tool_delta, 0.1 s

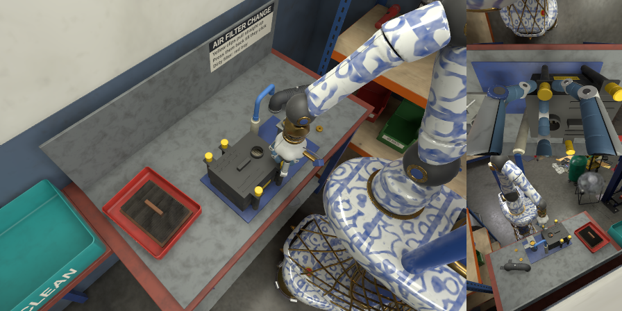R 163 755 446, 0 100 1, -96 1 -28, 29, tips 0 -23 146, 20 11 146, -20 11 145. Base. Camera 1725, 1 85 53, 100 -1 0

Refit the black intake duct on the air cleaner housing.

R501500499500500500505t500498500i501501500m498502501 B500500500
